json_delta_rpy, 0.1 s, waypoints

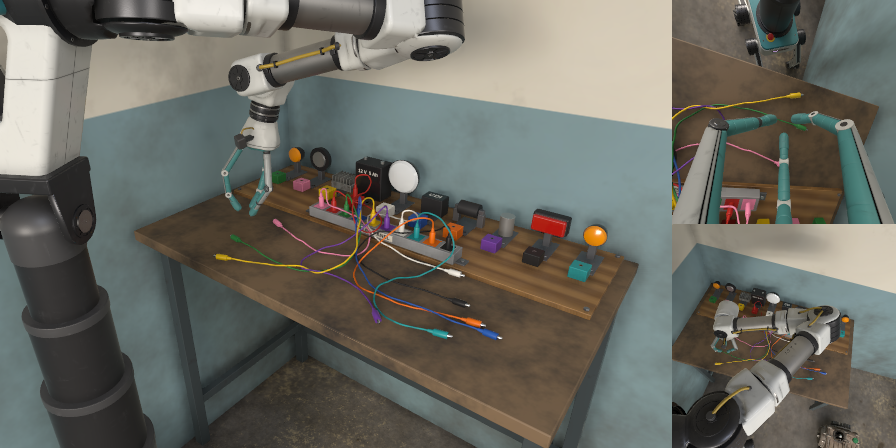R 403 -174 124, -4 23 -97, 69 71 14, 26, tips 0 -19 199, 17 10 199, -17 10 199. Base. Camera -589 -516 608, 88 13 -46, 14 -99 -1

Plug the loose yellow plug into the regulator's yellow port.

{"arm": {"position": {"x": -27.3, "y": 20.5, "z": -41.4}, "rotation": {"roll": 2.3, "pitch": 2.5, "yaw": -13.1}, "thumb": {"thumb_x": 0.0, "thumb_y": -0.1, "thumb_z": 0.0}, "index": {"index_x": 0.1, "index_y": 0.0, "index_z": -0.1}, "middle": {"middle_x": -0.1, "middle_y": 0.1, "middle_z": -0.1}}, "base": {"forward": -0.1, "left": 0.1, "turn_left": 0.0}}
